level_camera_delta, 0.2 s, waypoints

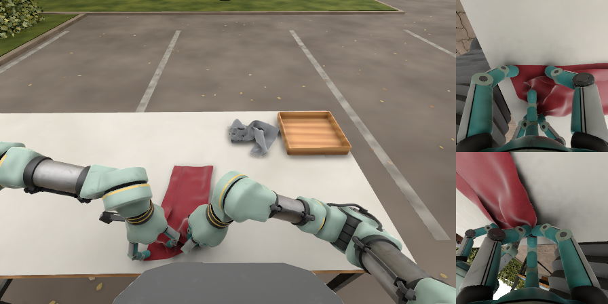R -92 550 225, -47 88 0, 37 20 -91, 2, tips 0 -10 144, 6 4 143, -8 5 144. L -186 561 228, 0 100 0, -42 0 91, 51, tips 0 33 147, 30 -17 146, -29 -16 146. Base. Head 0 45. Camera 1396, 0 71 71, 100 0 0

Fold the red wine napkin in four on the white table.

R500499501500500499498t500508496i489494494m513492492 L499504500500500501471t500486496i483510494m516509494 B500500500 E500500
